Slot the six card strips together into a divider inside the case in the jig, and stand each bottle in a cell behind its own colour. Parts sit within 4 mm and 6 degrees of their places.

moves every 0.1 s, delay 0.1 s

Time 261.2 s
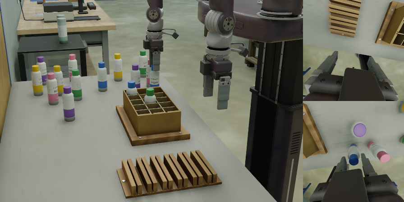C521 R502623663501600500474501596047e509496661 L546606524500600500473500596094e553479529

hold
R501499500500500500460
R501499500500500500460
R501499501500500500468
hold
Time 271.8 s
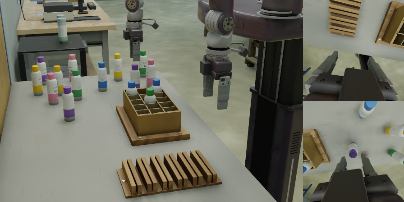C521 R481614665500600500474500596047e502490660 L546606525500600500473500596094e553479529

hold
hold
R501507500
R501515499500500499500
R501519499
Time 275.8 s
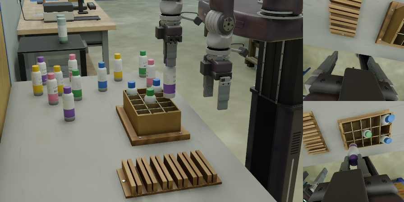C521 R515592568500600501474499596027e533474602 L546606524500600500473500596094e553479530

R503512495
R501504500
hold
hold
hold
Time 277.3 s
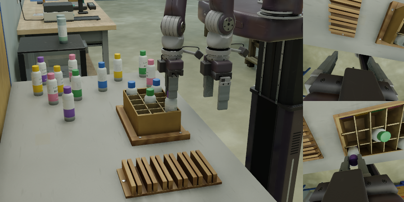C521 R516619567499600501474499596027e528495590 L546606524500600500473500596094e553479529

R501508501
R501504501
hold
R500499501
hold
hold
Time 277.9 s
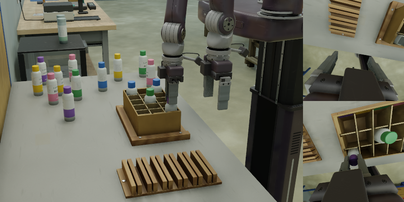C521 R516622566499600501474499596027e528500589 L546606524500600500473500596094e553479529

R501499502500500500510
R501500502500500500508
hold
R500499501
R500497501
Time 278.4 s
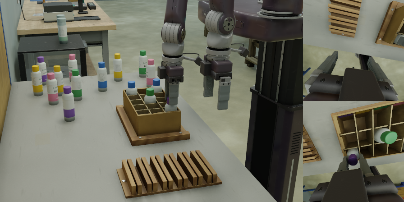C521 R516623567499600501474499596035e528500589 L546606524500600500473500596094e553479529

R500488501
R501477502
R500469509e504475515
R498467517500500499512
R496474532
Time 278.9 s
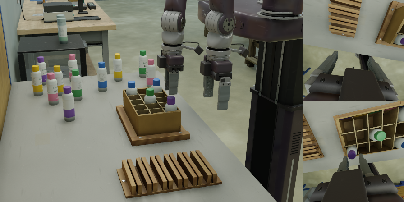C521 R516612569499600500474499596035e529492592 L546606524500600500473500596094e553479529

R494483544
R493491551
R493497554
R493499555
R493500555
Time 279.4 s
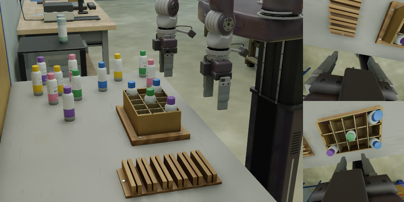C521 R512605593500600500474500596047e525481606 L546606524500600500473500596094e553479529

R494500555e486497533
R493500555
R493500556
R493500555
R492499554
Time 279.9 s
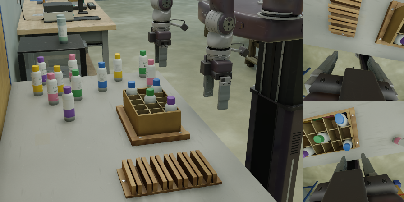C521 R508606622500600500474500596047e515479624 L546606524500600500473500596094e553479529

R491498555
R492498555
R492498555
R492498555
R492498555
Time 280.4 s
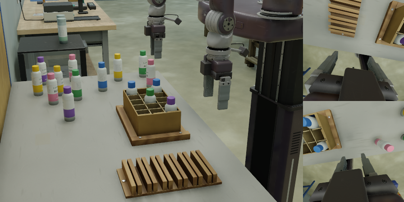C521 R503606651501600499474502596047e509479649 L546606524500600500473500596094e553479529

R492498556502500500500
R492500555e508503536
R493505551e510509530
R494510545
R495515531
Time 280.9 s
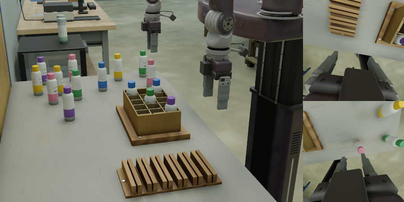C521 R499608678500600500474500596047e508480672 L546606524500600500473500596094e553479529

R497518516
R498510507e510513495
R500502502e539513474
hold
Re538512475
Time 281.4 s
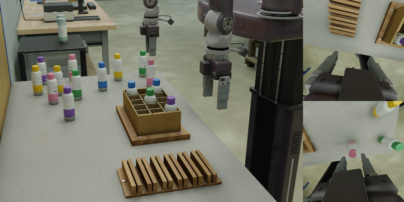C521 R498613685501600500474500596047e505486680 L546606524500600500473500596094e553479529

Re538510474
R501499500e538509474
Re537510474
Re537510474
hold
hold
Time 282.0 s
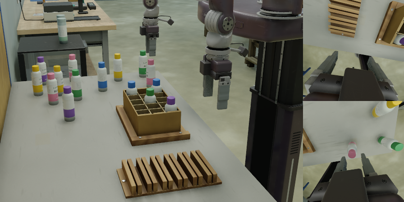C521 R498614685500600500474500596047e505487681 L546606525500600500473500596094e553479529

R502507497
R502515495
R501518497
R501517499
R501513499
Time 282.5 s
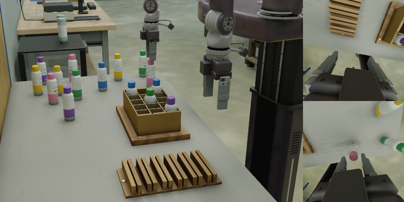C521 R498619684501600500474500596047e505492679 L546606524500600500473500596094e553479529

R501508500
R501504500
hold
hold
R501498500500500500460
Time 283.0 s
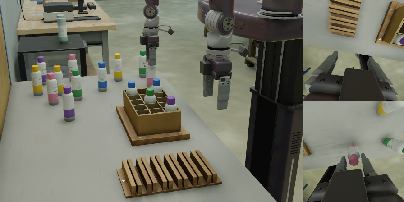C521 R498624684501600500474500596047e505497679 L546606524500600500473500596094e553479529

R501499500500500500460
R501499499500500500465
hold
R501498500
R501488500
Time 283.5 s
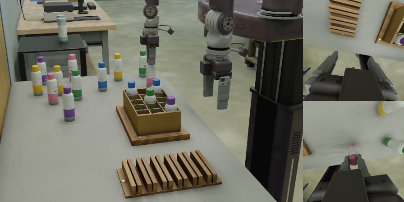C521 R498624683501600500474500596025e505497679 L546606524500600500473500596094e553479529

R501476499
R502463496
R502454491
R503452483500500500500
R504454476
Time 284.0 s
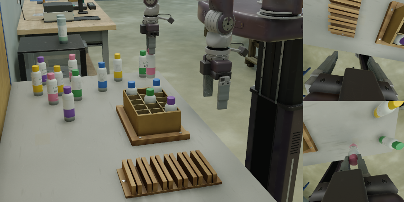C521 R498608682500600500474500596025e506482677 L546606525500600500473500596094e553479529

R505460468
R506466461
R506473455
R507480450
R507487448
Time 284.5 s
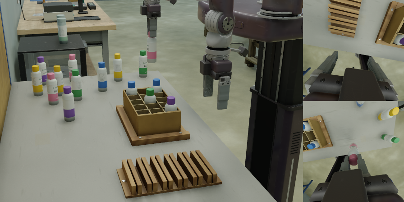C521 R499587664501600501474499596025e510461660 L546606524500600500473500596094e553479530

R508492447
R509496446
R509499446499500501500
R508501446
R508501446
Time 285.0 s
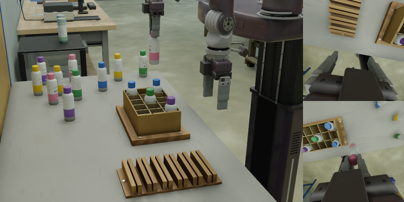C521 R502582636500600501474499596025e515456638 L546606524500600500473500596094e553479530

R508501446
R508501447499500500500
R507502452
R506506460
R503518472
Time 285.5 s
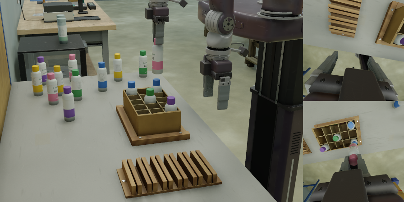C521 R506583608500600502474498596025e520458619 L546606524500600500473500596094e553479530

R502528485
R501529494
R501524499
R501513501
hold
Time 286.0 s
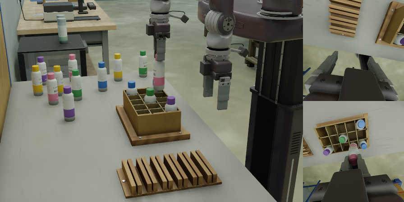C521 R506596600500600501474499596025e515469608 L546606524500600500473500596094e553479529

R502499501
Re509502508
Re508502508
Re507502508
Re508502508
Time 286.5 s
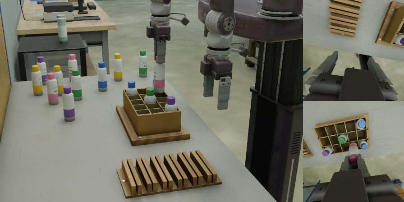C521 R507597600500600501474499596025e515470607 L546606524500600500473500596094e553479529

Re508502508
hold
hold
R501505504499500500500
R502512506499500499500
R502514505
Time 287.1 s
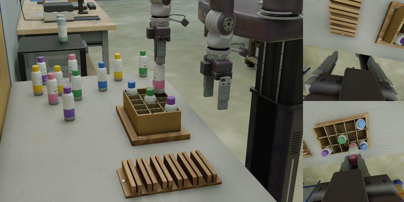C521 R507598601500600500474500597025e514471607 L546606524500600500473500596094e553479529

R501515502
R501521501
R501528501
R501532501
R501532500
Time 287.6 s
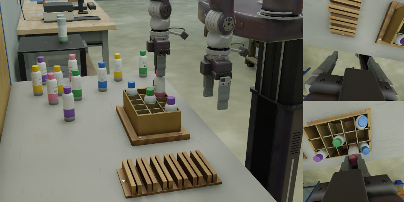C521 R507611601501600500474500596025e508482603 L546606524500600500473500596094e553479529

R501524500
R501515501
R501508501
R501504501
R501501501
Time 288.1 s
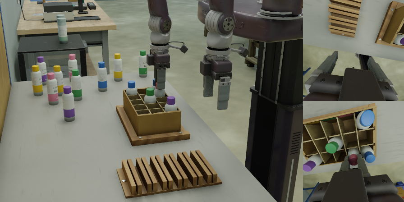C521 R507622601501600500474500596025e504494600 L546606524500600500473500596094e553479529

hold
hold
R501500501500500500510
R501500501500500500509
hold
hold
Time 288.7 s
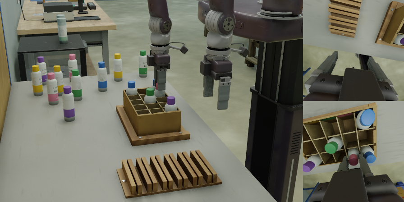C521 R507622601501600500474500596034e504495599 L546606524500600500473500596094e553479529

R500493501
R501481501
R497474505
R491473513
R481478524500500501512
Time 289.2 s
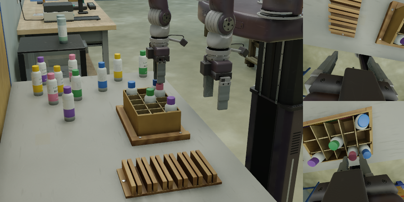C521 R506614603501600500474500596034e505488602 L546606524500600500473500596094e553479529

R471486535
R466493542
R464497545
R468499539
R477499528
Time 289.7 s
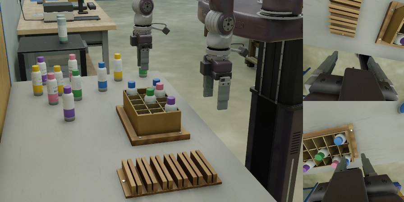C521 R490609622500600499474501596046e496482623 L546606524500600500473500596094e553479529

R481498520
R483498518
R483498518
R484498517
R486499516500501500500
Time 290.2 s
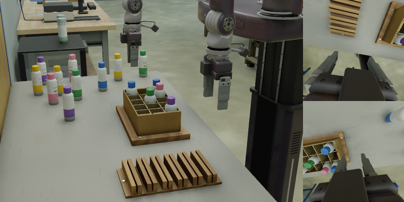C521 R481609632500600500474500596046e490482634 L546606524500600500473500596094e553479529

R487499515
R488498514
R488498514
R488499515
R481499524
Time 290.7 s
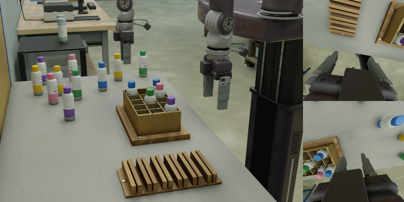C521 R473609641500600500474500597046e487483641 L546606524500600500473500596094e553479529

R471499536
R466500543
R465501544
R466502543
R467504541
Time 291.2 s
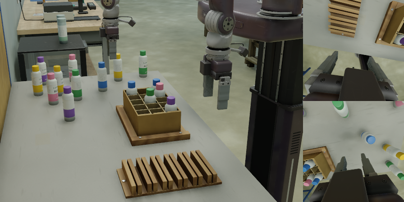C521 R455610661500600499474501597046e485488656 L546606525500600500473500596094e553479529

R474507533
R482509522
R491507511
hold
R501499500
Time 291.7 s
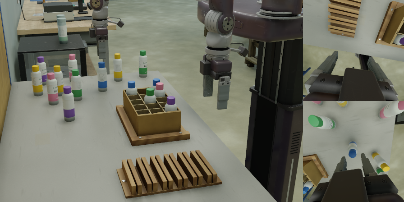C521 R444614674501600499474501597046e483498665 L546606525500600500473500596094e553479529

hold
hold
hold
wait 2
R501499498
hold
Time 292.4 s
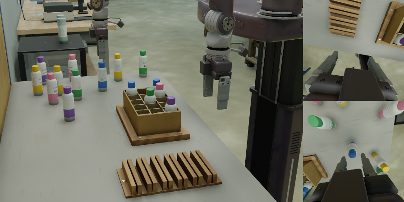C521 R444614674500600499474501597046e483498665 L546606524500600500473500596094e553479529

hold
hold
R501506498
R501514496501500499500
R501518497
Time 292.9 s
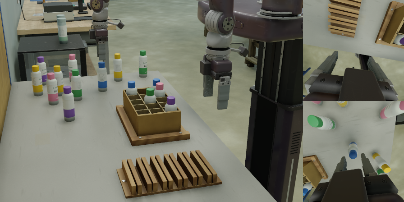C521 R444616673500600500474501597046e482499665 L546606524500600500473500596094e553479529

R501518498
R502513500
R502508500
R501503500
hold
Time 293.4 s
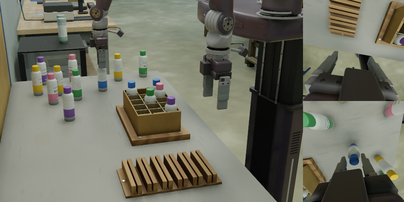C521 R444624672501600500474500597046e480507664 L546606525500600500473500596094e553479529

hold
R501499500500500500460
R501499500500500500460
R502499500500500500460
R502498499500500501490
R502492499500500501490
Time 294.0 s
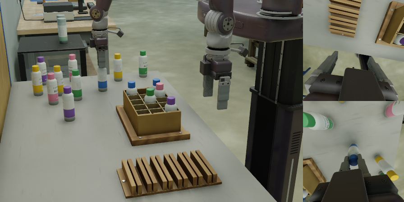C521 R444624672501600500474500597027e480507664 L546606524500600500473500596094e553479529

R501482500500500500490
R502469498
R504456495
R508450490
R513450484500499500500
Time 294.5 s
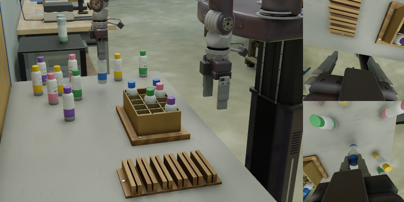C521 R445612671500600500474500597027e483496663 L546606525500600500473500596094e553479529

R517454478
R522459471500500500500
R526466466
R529474462
R531481459
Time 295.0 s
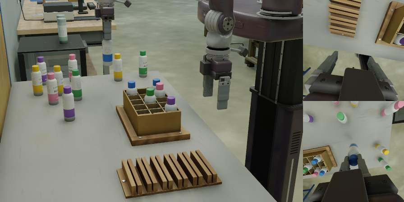C521 R453590661499600501474499597027e494473654 L546606524500600500473500596094e553479529

R532486458
R532491457
R533495456
R533497456
R533499456
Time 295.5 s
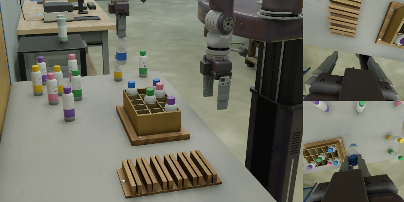C521 R471582636499600501474499597027e503463640 L546606524500600500473500596094e553479530

R533501457
R533504458498499499500
R530512462
R523523471
R515528481
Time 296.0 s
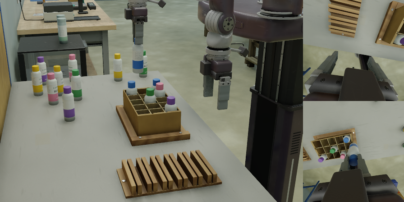C521 R488585614500600501473499596027e510462624 L546606524500600500473500596094e553479530

R508526491
R503518497
R502508500
hold
hold
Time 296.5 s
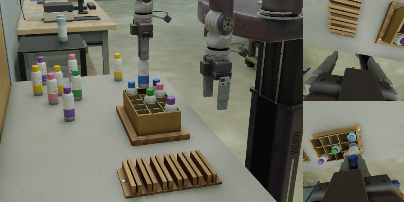C521 R492596609500600500473500596027e505470616 L546606524500600500473500596094e553479529

hold
hold
hold
hold
hold
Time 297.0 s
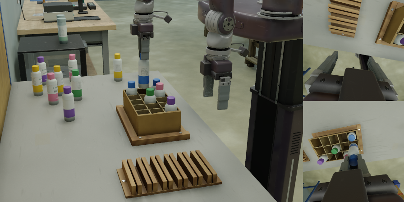C521 R492596609500600500473500596027e505470616 L546606524500600500473500596094e553479529

R500499502
hold
R501499501
hold
hold
R501506501
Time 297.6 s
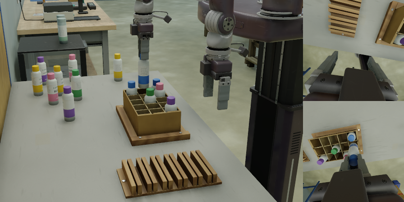C521 R492596609500600500473500596027e505471616 L546606524500600500473500596094e553479529

R502513502
R501515502
R500515501
R501521501
R501528501
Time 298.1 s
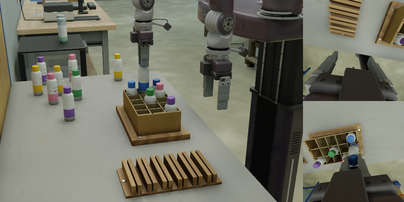C521 R492603609500600500473500596027e501476615 L546606524500600500473500596094e553479529

R501532501
R501532501
R501524501
R501515501
R502508501
